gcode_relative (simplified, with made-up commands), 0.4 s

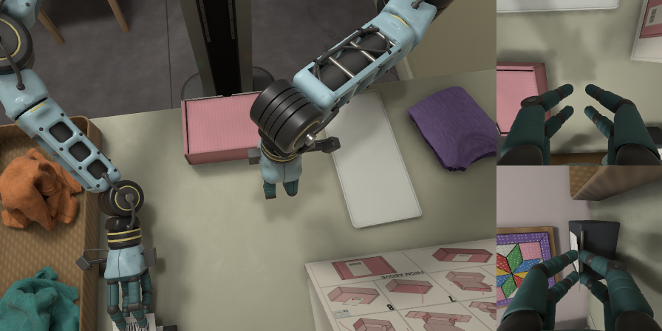R 754 -211 865, 96 1 -28, -28 0 -96, 0, tips 18 -8 130, 19 5 131, -19 6 130, -19 -7 131. L 538 79 938, 3 0 -100, 100 1 3, 16, tips 18 16 131, 19 -16 131, -19 -16 131, -19 16 131. Base. Camera 708 20 1507, -33 2 -94, 12 99 -2

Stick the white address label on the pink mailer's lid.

T1 G91 G1 X-24.4 Y0.3 Z40.1
T2 G91 G1 X-0.4 Y0.2 Z0.2 A0.0 B0.0 C0.0 S15.9
